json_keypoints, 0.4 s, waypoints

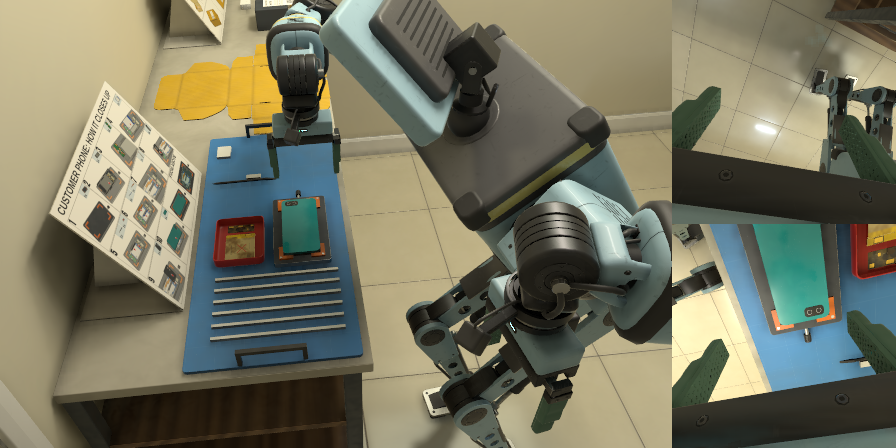R 395 -184 959, 0 0 -100, 98 -18 0, 110. L 279 425 1067, 0 0 -100, 0 -100 0, 110. Base. Camera 558 737 1662, -17 -72 -68, -96 27 -4
{"right": {"points": [394.4, -183.8, 1079.3, 330.9, -172.2, 959.1, 458.7, -195.6, 959.6]}, "left": {"points": [278.7, 425.3, 1186.7, 278.7, 360.3, 1066.7, 278.8, 490.3, 1066.7]}, "base": [0.0, 0.0, 0.000]}

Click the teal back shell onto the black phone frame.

{"right": {"points": [387.0, -193.9, 1082.5, 323.1, -182.5, 962.4, 450.9, -205.9, 962.5]}, "left": {"points": [278.9, 425.3, 1186.6, 278.8, 360.4, 1066.6, 278.9, 490.4, 1066.7]}, "base": [0.0, 0.1, 0.000]}
